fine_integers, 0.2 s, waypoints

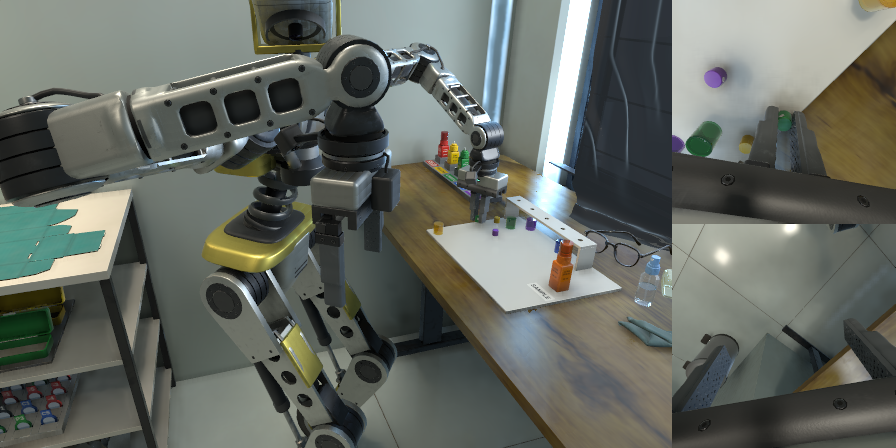R 282 -370 287, 0 0 -100, 0 100 0, 110. L 336 360 28, 0 0 -100, -91 42 0, 13. Base. Camera 451 -810 569, -36 82 -44, 92 38 -3
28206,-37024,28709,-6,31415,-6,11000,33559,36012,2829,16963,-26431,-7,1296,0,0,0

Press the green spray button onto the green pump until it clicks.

28171,-37028,28721,-7,31411,-4,11000,33005,38179,5729,16897,-26389,18,0,-10,-5,-2
